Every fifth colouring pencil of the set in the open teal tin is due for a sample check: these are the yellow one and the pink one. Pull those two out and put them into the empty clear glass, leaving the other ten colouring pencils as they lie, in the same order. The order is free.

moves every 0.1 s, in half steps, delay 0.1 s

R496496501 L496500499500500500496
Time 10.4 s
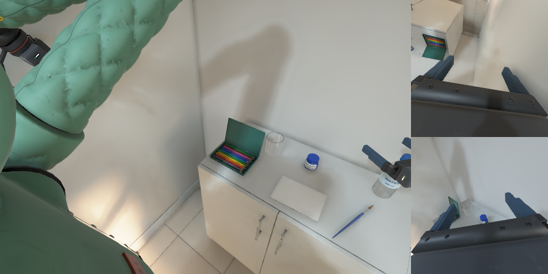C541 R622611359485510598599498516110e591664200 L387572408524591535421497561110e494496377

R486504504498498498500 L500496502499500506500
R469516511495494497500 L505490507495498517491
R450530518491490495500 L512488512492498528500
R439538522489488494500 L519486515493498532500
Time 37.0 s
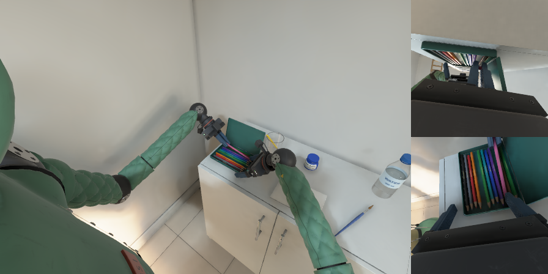C541 R535688409444568547564499577110e580671259 L520684441563562453566490574007e400679378

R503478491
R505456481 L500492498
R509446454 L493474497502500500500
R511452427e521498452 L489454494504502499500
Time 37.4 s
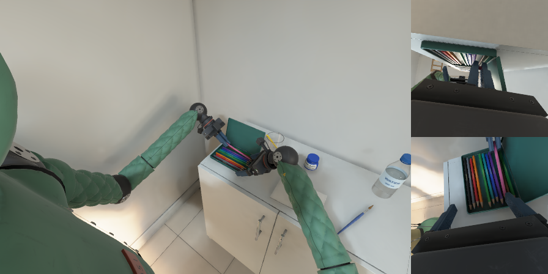C541 R535682406444568547564500577110e582669258 L520683441563561453566490575007e400679378

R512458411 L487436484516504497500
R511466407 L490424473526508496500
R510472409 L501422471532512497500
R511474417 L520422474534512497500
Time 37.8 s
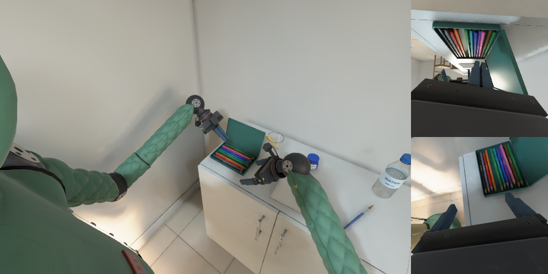C541 R538675388444568547564500577110e587669243 L518670437563566459568478570000e396678380

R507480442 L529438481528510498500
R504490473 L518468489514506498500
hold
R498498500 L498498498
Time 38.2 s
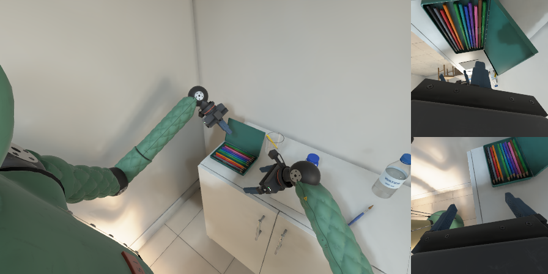C541 R539671378444568547564500577110e591667232 L522660434561572467572467561000e397675384

L498496498500500500500
R498498502 L496500499498500500510
R500504524 L489512510492496501509
R498510553 L479524522484494503520
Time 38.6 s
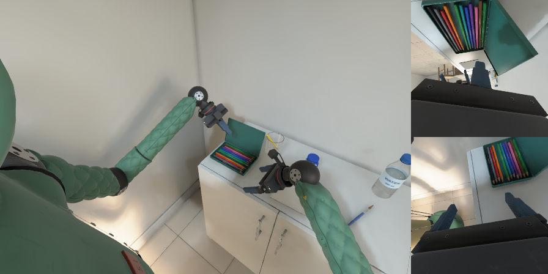C541 R539672379444568547564500577110e590667233 L521660435561571466572468562003e397675384

R496512576 L469534533478492502500
R496514586 L464540540474490502522
R494516588 L464544540474490502500
R494520576 L471540531476492502504
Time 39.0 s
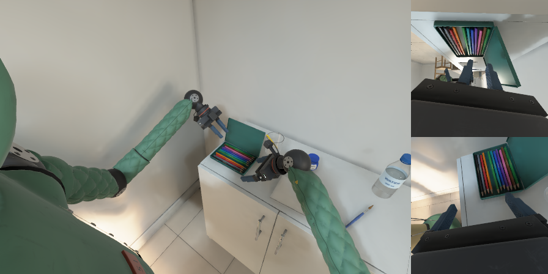C541 R539675396443568547564500577110e588668247 L515669443563566458568480571030e395675383

R494524550 L482534517482494503500
R496524525 L495524505490496502500
R497512509 L500510498
L499502496
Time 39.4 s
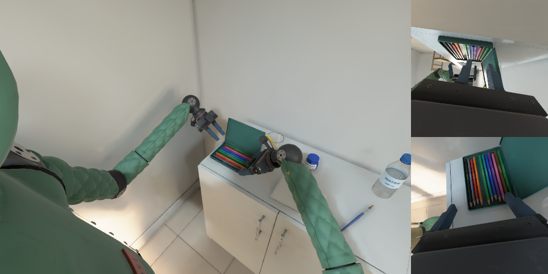C541 R537681406444568546564500577110e584668257 L512676447564561453565490575034e395676382

R500498498
hold
R498500500 L500496500
R493512505500502500500
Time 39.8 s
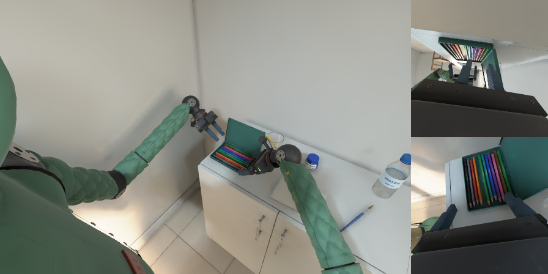C541 R537681406444568547564500577110e583668258 L512676446564561453565489575034e395676382

R489524508
R490524504e480512511 L499496496
R496516499
R500512498
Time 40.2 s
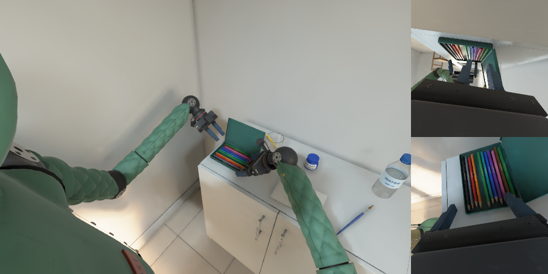C541 R535686408444568547564500576110e581670258 L512676447564561453565489575034e395676382

R502510498
R502506498
hold
hold
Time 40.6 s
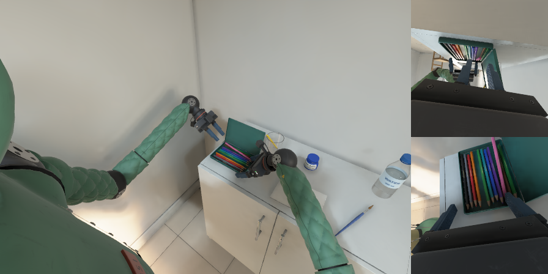C541 R535687408444568548564499576110e580671258 L512676446564561453565489575034e395676382

R500504498
hold
hold
hold
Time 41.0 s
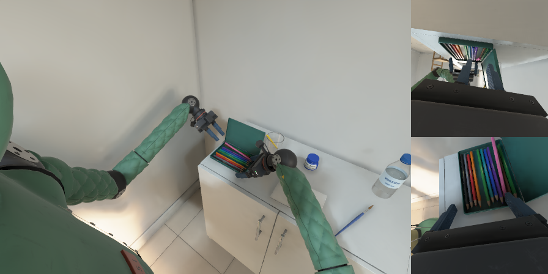C541 R535687408444568548564499576110e580671258 L512676447564561453565489575034e395676382

L513506490504500497494
L525516480507502495487
L532522475509502492500
R501502496 L531522477511502492500
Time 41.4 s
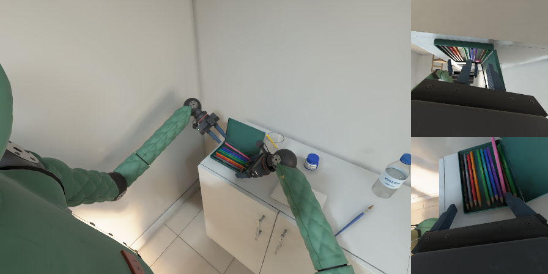C541 R535687408445568548564499576110e580671258 L515679444565561454566485574034e396677380

L527520479507502495500
L523518480
hold
L503500495
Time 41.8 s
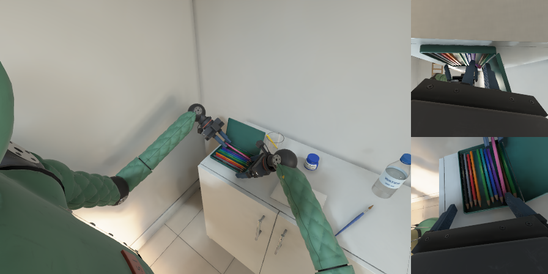C541 R536688408444568548564499576110e580671258 L520684440566561456566480572021e398680377

hold
R500502498 L500498498500500500479
hold
hold
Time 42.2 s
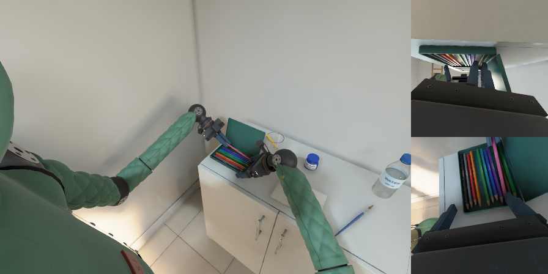C541 R536688408444568548564499576110e580671258 L520684440566561456566480573007e398680377

hold
L501496496
hold
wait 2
R500480490
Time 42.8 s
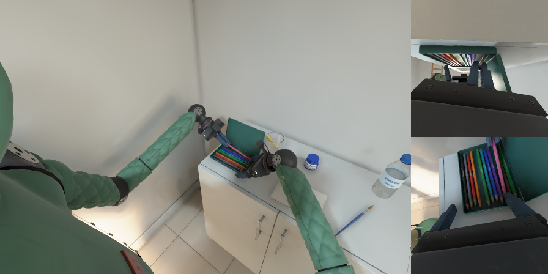C541 R536688408445568548565499576110e580671258 L520684440566561456566480573007e398680377

R505458479 L500494498
R509446456 L495474497502500500500
R509452430 L489452492506500501500
R510460411 L489434480517504503500
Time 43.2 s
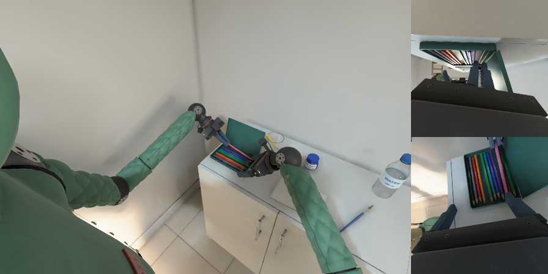C541 R537680402444568547565500576110e583669255 L520681440566561457566480572007e398680377

R511466407 L493424471527510504500
R510470409e519498428 L509420468533512503500
R509474418 L526422472535512502500
R508478434 L541420475535514502500
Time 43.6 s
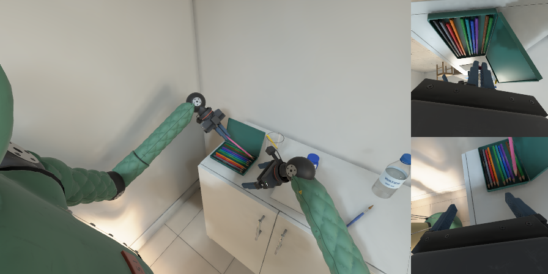C541 R539673383445568548565499576110e589668238 L520665435562571466571467562007e394677381

R507484454 L549422476535514501500
R502490475 L555426479535514501500
L560426480535514501500
L564428482535516502500
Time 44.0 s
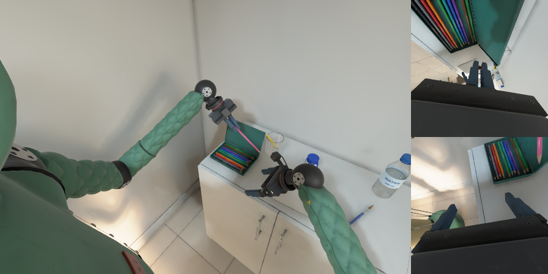C541 R540670375444568547565500576110e592666229 L531650430558578479577454545007e401671390

L564432484535516502500
R500498498 L564436484535516502500
L560442484535516502500
L561444486535516502500
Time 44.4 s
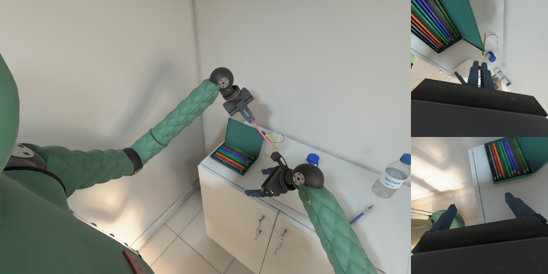C541 R540671375444568547564500576110e592666229 L545636427555583494582447522007e413662399

L559450488535516504500
L555456491534516507500
L553460491534516507500
L547466492534516507500
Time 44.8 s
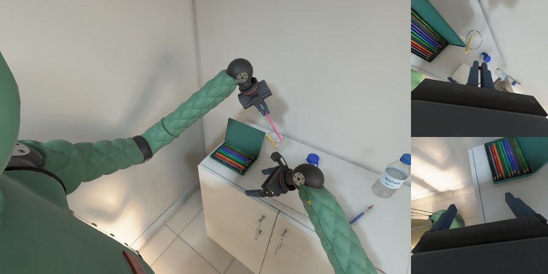C541 R540671375444568547564500576110e592666229 L558627425551585509586448498007e425652407

L541472493534516509500
L538476496532516509500
L534482497532516511500
L526492496532514511500
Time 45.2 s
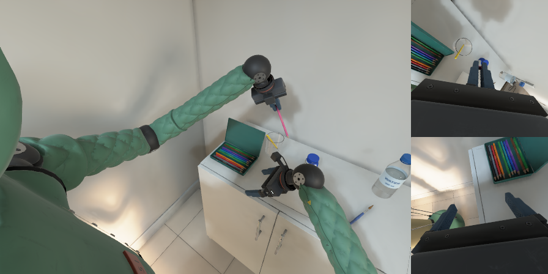C541 R540671375444568547564500576110e592666229 L567622424548585523587457476007e433643412

L520498497532514513500
L512502500532514513500
L506508501531514515500
L498516500529514516500
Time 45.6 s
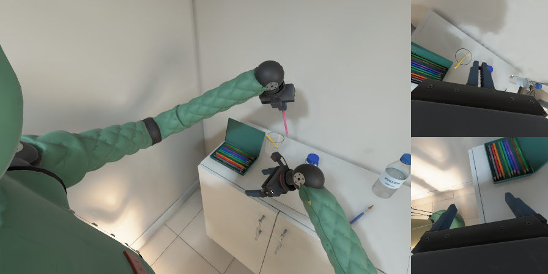C541 R540671374444568547564500576110e592666229 L572622424543582539587474459007e437636415

L492522501529514516500
L488520502525510514500
L488516502518506511500
hold
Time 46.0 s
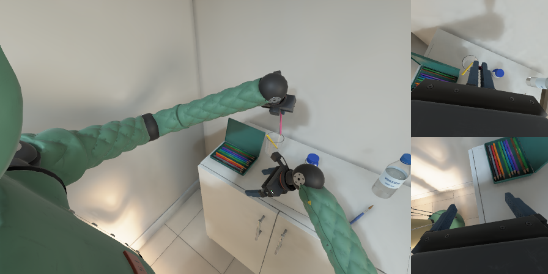C541 R540671374444568547564500576110e592666229 L570627425537577551585493448007e436632418

hold
L498496498500500500500
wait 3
L496498501
R496496501 L494498501
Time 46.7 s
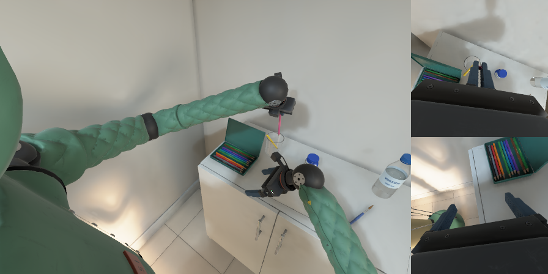C541 R540671375444568547564500576110e592666229 L570628425537577553585496447007e435632418

hold
hold
hold
L498520500
L501546504e492518491
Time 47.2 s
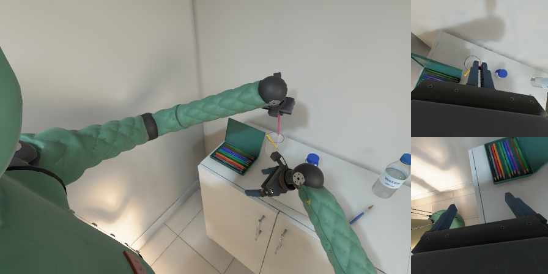C541 R540670375444568547564500576110e592666229 L570628425537577553585496447007e435632418

L503562506e488522490
L503562506
L501560504
L501558504
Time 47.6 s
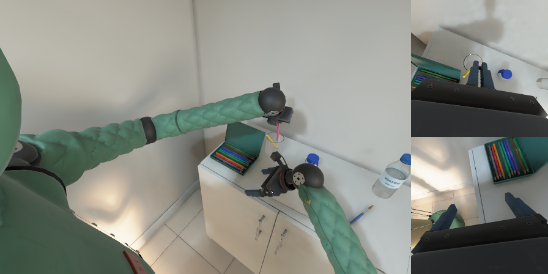C541 R540670375444568547564500576110e592666229 L571640426536577553585496447007e432636416

L502546502
L500536500
L500524500
L500514500502500500523
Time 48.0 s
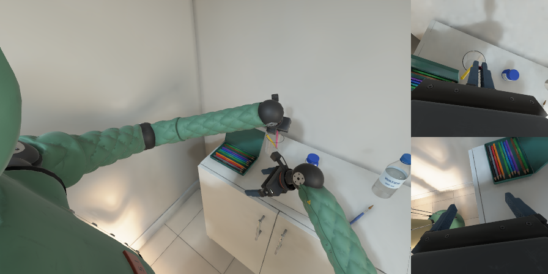C541 R540670375444568547564500576110e592666229 L571651427536577553585496447007e430641414

hold
hold
hold
hold
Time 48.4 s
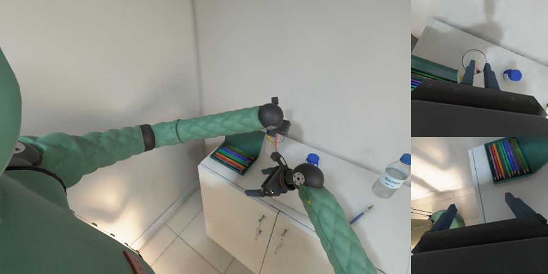C541 R540670375444568547564500576110e592666229 L572653427536576553585496447030e430642413

hold
hold
hold
L491476491e503490506
L485454482e504484510
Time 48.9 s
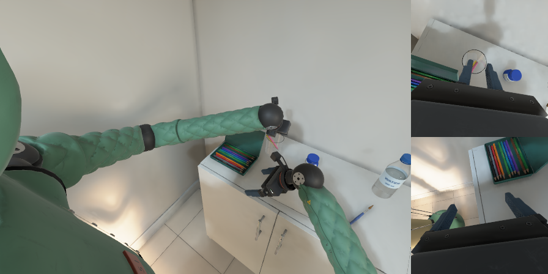C541 R540670375444568547564500576110e592666229 L571653427536576553585496447030e430642413

L482436477e506482511
L479428471e510482511
L479426471e510480511
L481434473e511482508
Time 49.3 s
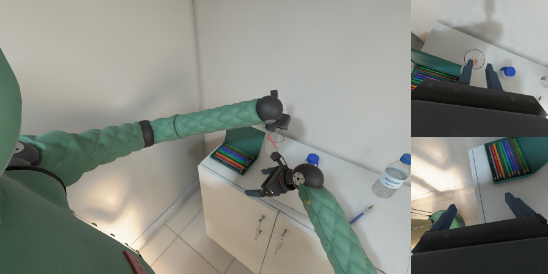C541 R540670375444568547564500576110e592666229 L568641422537576553585496447030e430638416

L484446478
L488462486
L493478493
hold
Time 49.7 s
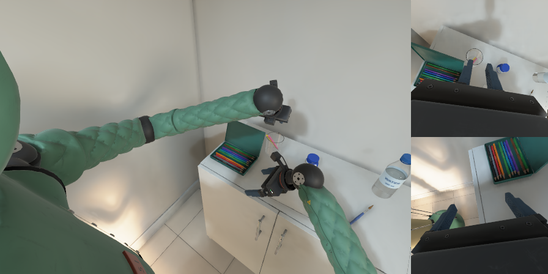C541 R540670375444568547564500576110e592666229 L565630418537576553585496447030e432634417

hold
hold
hold
hold
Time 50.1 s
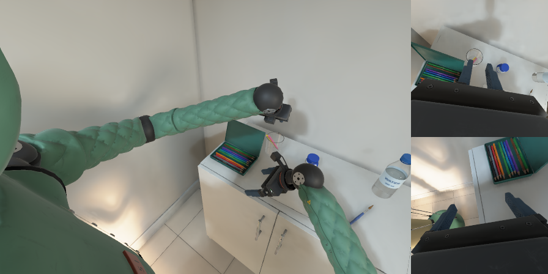C541 R540670375444568547564500576110e592666229 L565629418536576553585496447030e432634417

hold
hold
hold
hold
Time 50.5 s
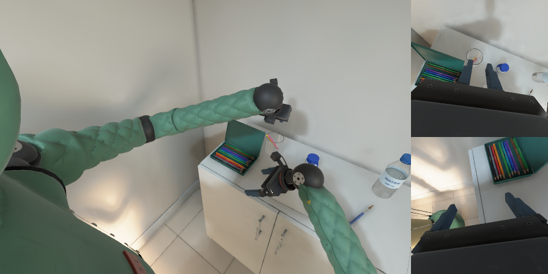C541 R540670375444568547564500576110e592666229 L565629418536576553585496447030e432634417

done
